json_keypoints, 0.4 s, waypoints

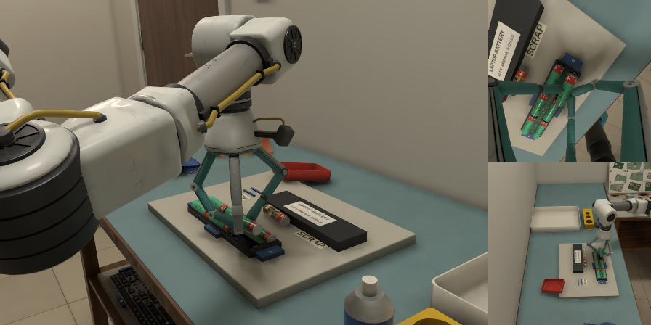R 291 -495 34, 0 -1 -100, -94 34 0, 12, tips 0 -20 167, 9 5 166, -3 6 168. Base. Camera -209 -922 372, 73 60 -31, 62 -78 -5
{"arm": {"points": [290.6, -494.4, 153.8, 305.5, -500.4, 33.8, 275.7, -489.7, 33.7], "thumb": [0.0, -20.1, 167.0], "index": [8.5, 5.2, 165.9], "middle": [-3.0, 5.9, 167.8]}, "base": [0.0, 0.0, 0.000]}

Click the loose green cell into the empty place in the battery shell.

{"arm": {"points": [290.7, -490.1, 147.7, 298.3, -499.7, 27.9, 280.2, -491.2, 27.8], "thumb": [0.0, -12.6, 163.9], "index": [8.2, 1.6, 164.7], "middle": [-0.9, -3.5, 163.7]}, "base": [0.1, 0.1, 0.000]}
